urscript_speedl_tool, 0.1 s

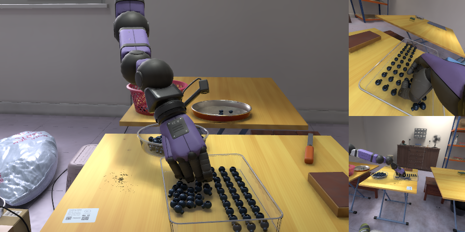R 64 332 703, 38 92 5, 12 1 -99, 6, tips 18 28 105, 18 63 105, 7 35 82, -8 30 74, -18 32 67. Camera 892, 0 28 96, 100 1 0

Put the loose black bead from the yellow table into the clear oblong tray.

speedl(in_tool([0.044, -0.005, -0.100, 0.00, 0.00, 0.00]), a=5)
rq_move(178)
set_thumb([-0.020, -0.053, 0.040])
set_index([-0.015, 0.051, 0.051])
set_middle([0.000, 0.000, 0.000])
set_ring([-0.010, 0.000, 0.002])
set_little([0.000, 0.000, 0.000])
